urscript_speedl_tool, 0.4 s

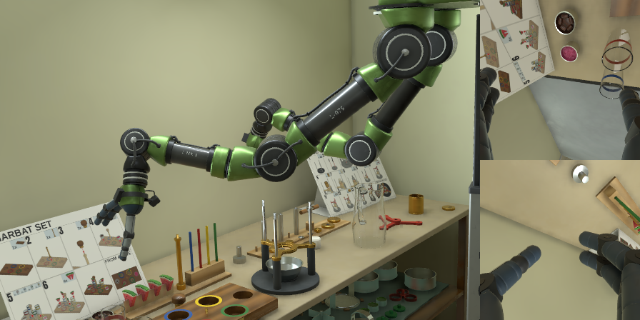R -12 462 2058, -40 90 -17, 4 -17 -98, 41, tips 0 -29 145, 12 28 147, -12 28 147. L -339 469 1437, -48 87 9, 49 35 -80, 126, tips 0 75 145, 12 -74 147, -12 -74 147. Base. Camera 744, -1 20 98, 100 5 0

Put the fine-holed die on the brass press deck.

speedl(in_tool([0.134, -0.254, -0.021, 0.24, 0.06, 0.61]), a=5) # right
rq_move(171) # right
set_thumb([0.000, 0.000, 0.000]) # right
set_index([0.000, 0.000, 0.000]) # right
set_middle([0.000, 0.000, 0.000]) # right
speedl(in_tool([0.001, 0.000, -0.001, 0.00, 0.00, 0.00]), a=5) # left
rq_move(0) # left
set_thumb([0.000, 0.000, 0.000]) # left
set_index([0.000, 0.000, 0.000]) # left
set_middle([0.000, 0.000, 0.000]) # left
set_base([0.000, 0.000, 0.000])
